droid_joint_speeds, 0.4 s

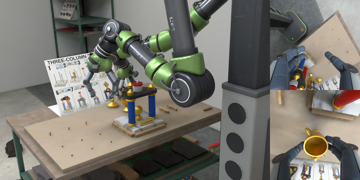R joints -32 40 39 -38 -92 -69, 607 23 108, 0 0 -100, -25 97 0, 51, tips 0 -33 145, 12 34 146, -12 34 147. L joints 7 -22 140 -23 -85 -147, 346 296 244, 0 0 -100, 71 70 0, 53, tips 0 36 146, 12 -35 147, -12 -34 147. Torso joints 781. Base. Camera -659 840 638, 78 -54 -32, -58 -82 -4

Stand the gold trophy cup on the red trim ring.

[-0.03, -0.27, 0.74, -0.06, -0.23, -0.47, 0.72, 0.000, 0.003, 0.000, 0.000, 0.000, 0.000, 0.000, -0.003, -0.001, 0.00, 0.00, 0.00, 0.00, 0.00, 0.00, 0.58, 0.000, 0.000, 0.000, 0.000, 0.000, 0.000, 0.000, 0.000, 0.000, 0.000, 0.000, 0.000, 0.000]
